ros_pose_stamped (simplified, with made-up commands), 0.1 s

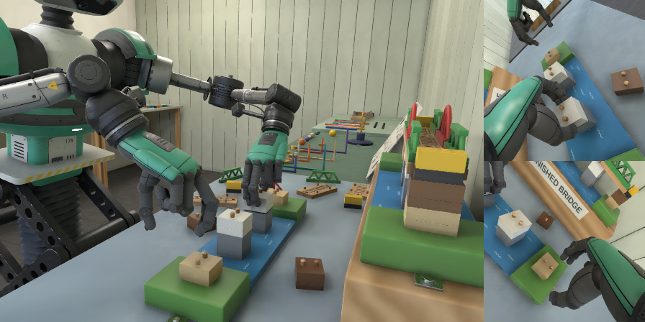R 499 -204 125, 1 0 -100, 96 28 1, 59, tips 15 9 125, 24 83 126, 6 84 125, -10 40 66, -21 39 59. L 527 58 89, 2 0 -100, 0 100 0, 39, tips 15 -19 124, 24 -74 125, 7 -74 125, -10 -42 56, -22 -42 51. Base. Camera 770 -601 331, -38 89 -23, 92 40 2
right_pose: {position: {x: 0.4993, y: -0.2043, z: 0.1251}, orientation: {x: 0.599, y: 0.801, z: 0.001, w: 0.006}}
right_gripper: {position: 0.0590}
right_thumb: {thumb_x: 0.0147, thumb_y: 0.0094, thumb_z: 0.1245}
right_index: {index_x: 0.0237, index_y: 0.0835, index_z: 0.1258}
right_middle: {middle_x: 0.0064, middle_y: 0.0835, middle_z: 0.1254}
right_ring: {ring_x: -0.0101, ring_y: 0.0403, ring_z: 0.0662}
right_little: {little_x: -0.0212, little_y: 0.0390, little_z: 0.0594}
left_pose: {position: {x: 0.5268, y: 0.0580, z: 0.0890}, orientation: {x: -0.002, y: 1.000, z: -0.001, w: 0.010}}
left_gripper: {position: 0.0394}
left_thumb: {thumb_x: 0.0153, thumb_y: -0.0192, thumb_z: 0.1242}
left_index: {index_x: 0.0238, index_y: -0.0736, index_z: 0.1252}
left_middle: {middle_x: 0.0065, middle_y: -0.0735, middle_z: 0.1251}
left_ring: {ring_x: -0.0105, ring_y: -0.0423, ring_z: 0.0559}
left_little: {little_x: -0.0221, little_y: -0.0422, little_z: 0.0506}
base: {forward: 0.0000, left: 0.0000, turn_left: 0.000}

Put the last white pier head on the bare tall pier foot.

right_pose: {position: {x: 0.4993, y: -0.2041, z: 0.1252}, orientation: {x: 0.599, y: 0.801, z: 0.001, w: 0.006}}
right_gripper: {position: 0.0595}
right_thumb: {thumb_x: 0.0148, thumb_y: 0.0093, thumb_z: 0.1245}
right_index: {index_x: 0.0237, index_y: 0.0833, index_z: 0.1258}
right_middle: {middle_x: 0.0063, middle_y: 0.0837, middle_z: 0.1255}
right_ring: {ring_x: -0.0102, ring_y: 0.0405, ring_z: 0.0657}
right_little: {little_x: -0.0208, little_y: 0.0390, little_z: 0.0596}
left_pose: {position: {x: 0.5268, y: 0.0583, z: 0.0863}, orientation: {x: -0.002, y: 1.000, z: -0.001, w: 0.011}}
left_gripper: {position: 0.0246}
left_thumb: {thumb_x: 0.0160, thumb_y: -0.0318, thumb_z: 0.1220}
left_index: {index_x: 0.0231, index_y: -0.0676, index_z: 0.1242}
left_middle: {middle_x: 0.0062, middle_y: -0.0677, middle_z: 0.1240}
left_ring: {ring_x: -0.0107, ring_y: -0.0425, ring_z: 0.0557}
left_little: {little_x: -0.0217, little_y: -0.0422, little_z: 0.0505}
base: {forward: 0.0001, left: 0.0000, turn_left: 0.000}
